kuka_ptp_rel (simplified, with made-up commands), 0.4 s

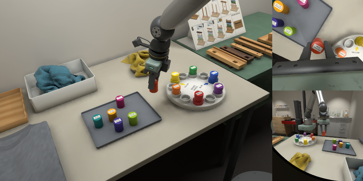R joints 35 31 -21 107 18 34 -11, 369 -421 891, 10 -15 -98, -82 -57 0, 33. Torso joints 482. Base. Camera 715 156 1361, -34 -73 -60, -87 48 -9

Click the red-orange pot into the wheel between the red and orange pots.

PTP_REL {A1 4.62, A2 -8.21, A3 0.20, A4 14.51, A5 0.10, A6 -6.75, A7 -7.19}
GRIP(23.6)
